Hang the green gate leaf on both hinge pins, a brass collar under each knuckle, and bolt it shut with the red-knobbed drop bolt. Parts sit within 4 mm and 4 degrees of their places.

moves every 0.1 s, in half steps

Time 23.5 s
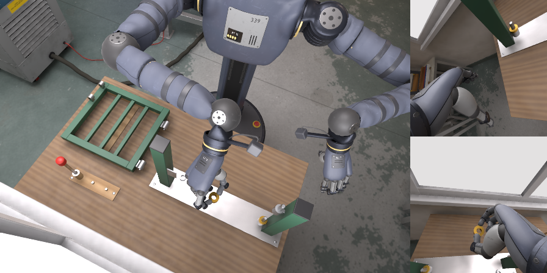C564 R519669291531590469430500428011t518528607i518563608m506545563r490543556l478542551e457631372 L605698321522595522497478598096t515512623i521394624m504394625r487393622l472396602e666649370

R609490501501464498500e552498480
R609490498498464499500e554502481
R608494496498464499500
R602496490500468500500
R584500486500478500500
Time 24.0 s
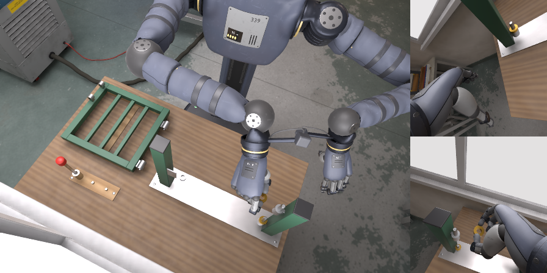C564 R548667290539590482457500410011t518528607i518563608m506545563r490543556l478542551e473631367 L605698321522595522497478598096t515512623i521394624m504394625r487393622l472396602e666648370

R562504484498486499500
R543508484
R532506487
R519504493
R507502497
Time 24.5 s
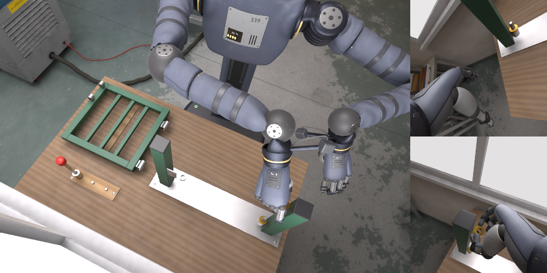C564 R560668287541590484463500407011t518528607i518563608m506545563r490543556l478542551e484632365 L605698321522595522497478598096t515512623i521394624m504394625r487393622l472396602e666648370

hold
hold
hold
hold
R500500500
R498502499
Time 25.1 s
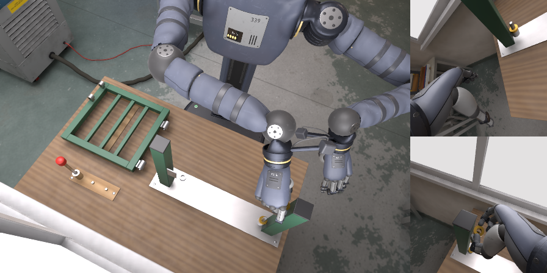C564 R560668286541590483463500407011t518528607i518563608m506545563r490543556l478542551e484632365 L605698321522595522497478598096t515512623i521394624m504394625r487393622l472396602e666648370

R498510499
R500518500
R500528500
R498538499
R498534499t498504497i501493497
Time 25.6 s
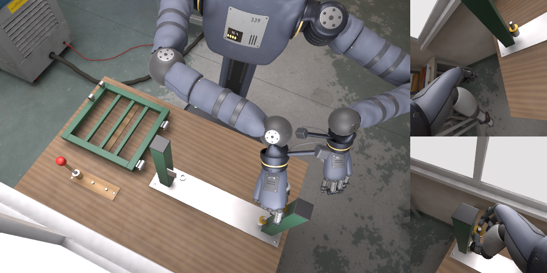C564 R560675286541590483463500407011t518528607i518563608m506545563r490543556l478542551e484635365 L605698321522595522497478598096t515512623i521394624m504394625r487393622l472396602e666648370

R498526499t498502498i501495498
R498514499m500499502r500499502l501499502
hold
Rt499503498i501494498
Rt499504497i501494497
Rt499503498i501495498r500500499l500501499
Rt499501499i500498499l500500499
R497502501t500499500i500501500r500501500l500499500
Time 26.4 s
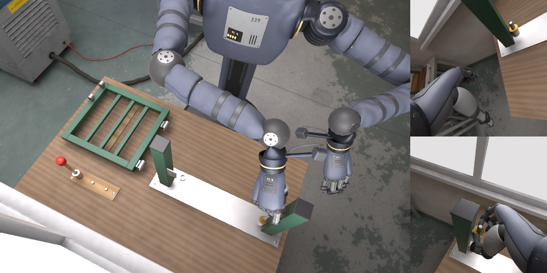C564 R560677286541590483463500407011t518528607i518563608m506544564r490542557l478541552e484637365 L605698321522595522497478598096t515512623i521394624m504394625r487393622l472396602e666648370

R496502500t500497500i500502500r500500501l500500501
R492502502t499496500i499504500
R480498509t499495500i499505500
R464494520t498490501i499512500m500499504r500498503l501498502
R455490538t498490502i498512501m500500506r500498504l501498503
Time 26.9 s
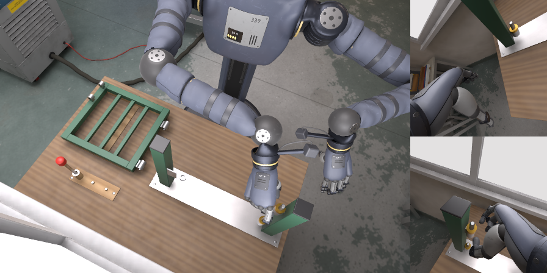C564 R555677289541590483463500407025t516518608i517574608m506544567r490541560l479540554e478637366 L605698321522595522497478598096t515512623i521394624m504394625r487393622l472396602e666648370

R457490558t499494501m500500506r500498504l500499502
R478488578m500500505r500499503l500500502
R499486591m500500504l500500502e460492511
R512488580r500500502e477496507
R516492559m500500501r500500502l500500502
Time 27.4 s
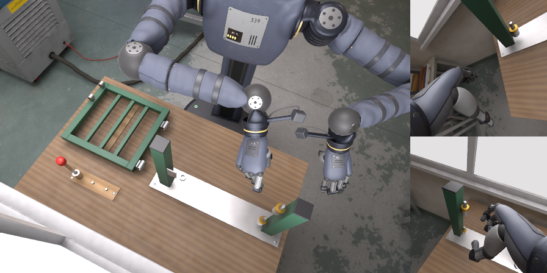C564 R552674309541590483463499407032t516514608i516579609m506544574r490540564l478539557e465635369 L605697321522595522497478598096t515512623i521394624m504394625r487393622l472396602e666649370

R512498531
Rr500501502l500500502
hold
hold
hold
R499498502t500498504i500503505m500500505
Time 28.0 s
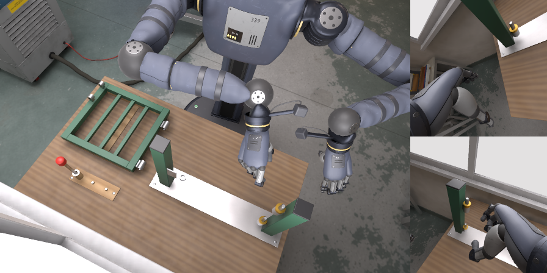C564 R553674312541590483463500407032t516514608i515579609m506544574r490541566l478539559e465634369 L605698321522595522497478598096t515512623i521394624m504394625r487393622l472396602e666648370

Rt501492511i502512513m499502521
Rt501483514i504520514m499522542
R500500500t499479510i505520508m500555543
Rt499484504i506509503m501552526
Rt500491500i504502501m501535508
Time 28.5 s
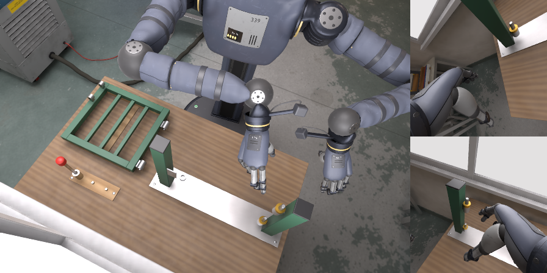C564 R553674312541590483463500407094t515490624i522604625m506595626r490541566l478539559e465634369 L605698321522595522497478598096t515512623i521394624m504394625r487393622l472396602e666648370

Rt500496500i503502500m501516500
hold
Rm500504499
B499500497
B494500485
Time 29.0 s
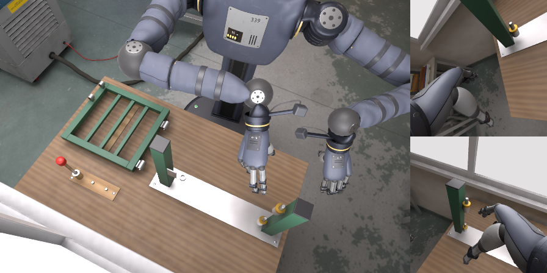C564 R552674312541590483462500407096t516488623i524606624m506606625r490541566l478539559e465634369 L604698321522595522498478598096t515512623i521394624m504394625r487393622l472396602e666648370

B487500467
L496498502 B481501449
R494496506 B478501439
B477501437
B479501444
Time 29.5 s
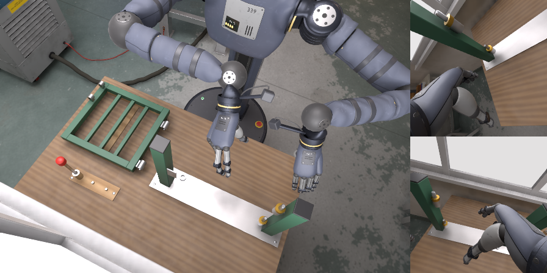C564 R529674324537590476445500416096t515488623i524606624m506606625r490541566l478539559e456634394 L582698322526595517516478596096t515512623i521394624m504394625r487393622l472396602e654649360

B484501456
B491500476
R502502497
L502502497
hold
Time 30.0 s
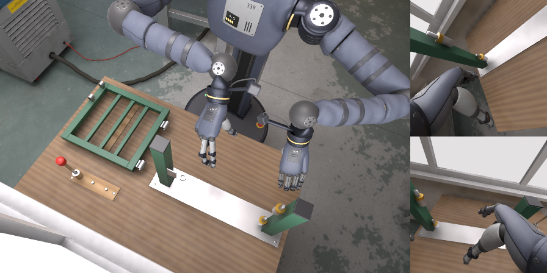C564 R523674328535590473440500420096t515488623i524606624m506606625r490541566l478539559e453634406 L576698323527595515522478595096t515512623i521394624m504394625r487393622l472396602e648648355

R502500501
hold
hold
L500500500
hold
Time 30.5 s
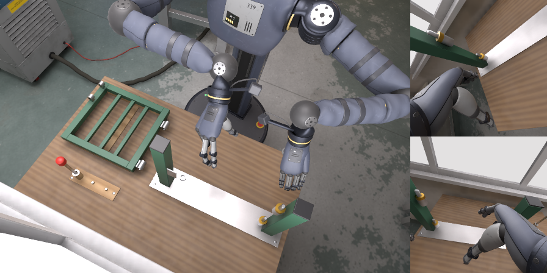C564 R523674328535590474440500420096t515488623i524606624m506606625r490541566l478539559e454634406 L576698323527595515522478595096t515512623i521394624m504394625r487393622l472396602e648648356

hold
hold
hold
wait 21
R488478509495476509500t500511502i500489501m500492500 L481500507500504500500t500493501i500507501m500508500r500508500l500505503
R473456521488452516500t500516502i500484501m500488500 L463500515500510500500t500489501i500512501m500512500r500512500l500509505
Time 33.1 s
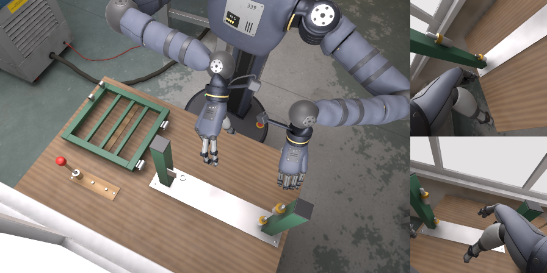C564 R522671329534591475450495413092t515493624i524598625m506601625r490541566l478539559e452633407 L574698324527595515524478595093t515508624i521400625m504399625r488398622l472399604e647649355

R450436533485444509500i500486500m500488500 L448500520503518499500t500488501i500513501m500512500r500512500l501509504
R434430542488450497500i500488500m500488500 L440500525503524499500t500488500i500511500m500512500r500512500l501510504
R423426542492468474500t500506500i500487500m500488500 L435500526503528499500t500488500i500511500m500512500r500512500l500508503
R418430539500488451500t499500498i500487500m500488500 L431500528504532498500t500488500i500510500m500512500r500512500l500513502
R414434534509506428500t499501498i500489500m500488500 L429502527507538497500t500488500i500511500m500512500r500512500l500513500
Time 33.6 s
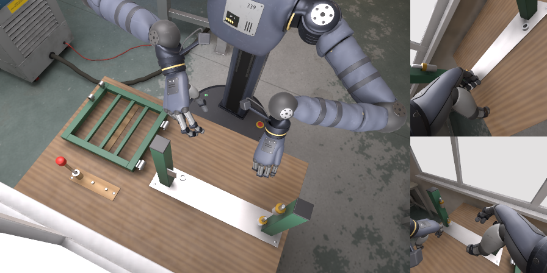C564 R504652340559578481475495403058t515505625i524577625m506581625r490541566l478539559e430633429 L557698331532594511547475585055t515488624i521418626m504418625r488418622l473417610e635655348

R413438531515516413500t500508499i500495500m500489500 L428502529507540497500t500489500i500511500m500511500r500511500l500510499
R415444528519524404500t500510500i500497500m500495500 L428504529507540500500t500492500i500505500m500505500r500505500l500503500
R420448524521526400500t500511500m500497500 L430504530507540500500t500498500i500504500m500503500r500503500l500503500e444510477
R426454518520526398500t500502500i500498500m500498500 L431504528507538500500t500501500l500502500
R430460516519524399500t501511498i499493499m500492498r500500498l501500499 L431504528509534501500t500496499i500505499m500503499
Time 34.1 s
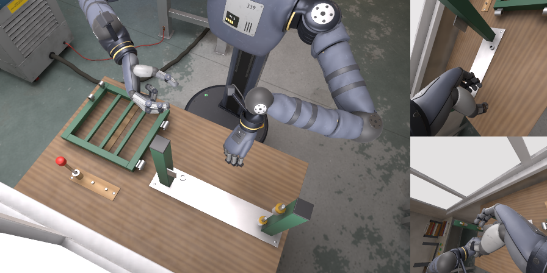C564 R484635345595507470469539413040t515516624i524571625m506572625r490541566l478539559e419648451 L538699338536593504573469560038t515481624i521428626m504427625r488427622l472425609e620659341

R435470514518524398500t500505500i500501500m500499500r499500500l501500500 L431504528510532504500t500498500i500501500m500501500
R438476514516522397500t500510499i500497500m500497499r500500499l500500499 L431506528509532505500i500499500
R441484513513522398500t499499501i500504501m500504501r500500501l500500501 L432506527506530506500
R441492513513520398500 L432504527505526508500
R441502516513518398500i500503500 L432504527506526509500
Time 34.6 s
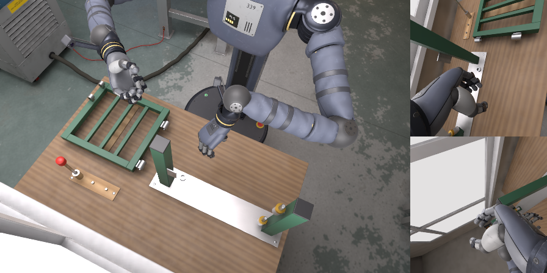C564 R465628348556435448506565424035t515522625i523572626m506572625r490540566l479539560e419663466 L519700345532595501588470536036t515479624i521428625m504428625r488427622l472425609e604663338

R441512516514518396500t500499500 L429506527506524509500
R441522516516518397500 L431506525506524509500
R440530517518518398500 L432506527504522509500
R440540517521520400500e501504529 L432504524504522509500
R440550517527520402500e497492524 L432504524504522509500
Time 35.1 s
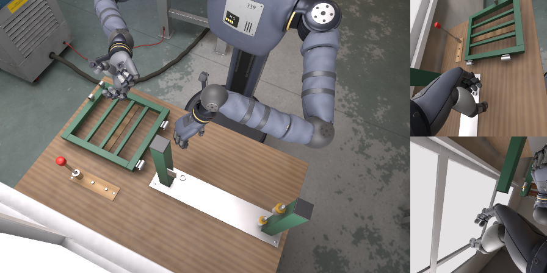C564 R446635352475431432551550430036t515522624i523572625m506573625r490540566l479539560e420668475 L500702352525597500596475514036t515479624i521428625m504428625r488427622l472425609e589666339

R440560517533522408500 L432504524504520509500
R442568518539524416500 L431506525503520511500
R443574521546524429500 L429506524503520511500e450502509
R445578525548524440500 L432508524504520509500
R447578529548524448500 L432506524504518509500
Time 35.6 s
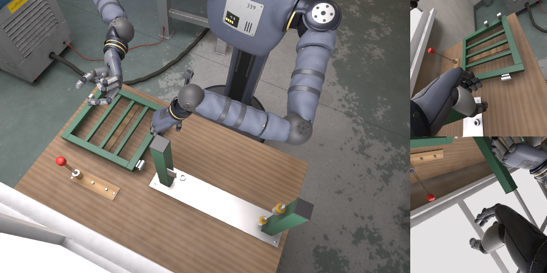C564 R428657358430493429564537433036t515522624i523572625m506573625r490540566l479539560e417658480 L481704359517599499598483495036t515479624i521428625m504428625r488427622l472425609e575668341

R449578534551522451500 L432508524503518511500
R452578541551520454500 L433510522503520511500
R457578544552518457500 L433510522504520509500
R457582547553516455500 L430512523502518508500
R462582547553512452500 L430514523501518510500
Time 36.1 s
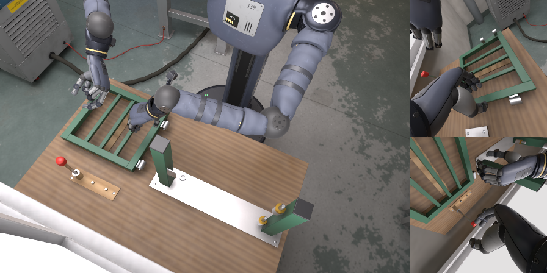C564 R415681370429552453569540440036t515522624i523572625m506573625r490540566l479539560e416650482 L462707365508600499597492477036t515479624i521428625m504428625r488427622l472425609e560670347

R467586546554506446500 L433518522501520510500
R475588541554502439500 L436522520501520510500
R486592534552498431500 L447528517502518508500
R499596528548496426500 L458536514501514505500e467498524
R512594519539496428500 L469538509501512505500e474490515
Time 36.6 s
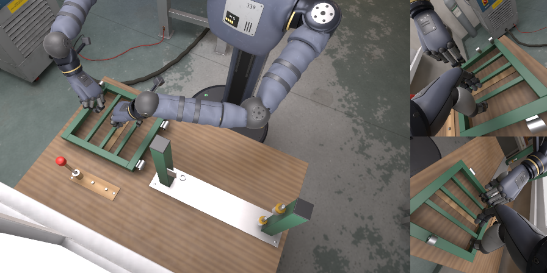C564 R413707381477597489588516456036t515522624i523572625m506573625r490540566l479539560e416653473 L447714370502600500592498461036t515479624i521428625m504428625r488427622l472425609e547671356

R519586514531496437500 L478536505500508504500e483490508
R516570508518498462500 L489534503501504503500e491492504
R505550503507500485500 L499530502e497494498
R499526502 L502516501e501496498
hold
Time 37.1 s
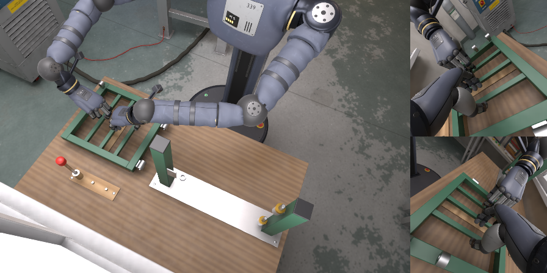C564 R416722383501600500591499458036t515522624i523572625m506573625r490540566l479539560e419662462 L445721370500600500591500459036t515479624i521428625m504428625r488427622l472425609e544668357

hold
hold
R500518500501500503500t500505500i500496500m500496500 L502520501t500496500i500505500m500504500r500504500l500504500e500502500
R502538501i500495500m500495500 L502540501t500495500m500505500r500505500l500505500e499504502
R503546499t500505500i500495500m500495500 L502546501t500495500i500505500m500505500r500505500l500505500e499510506
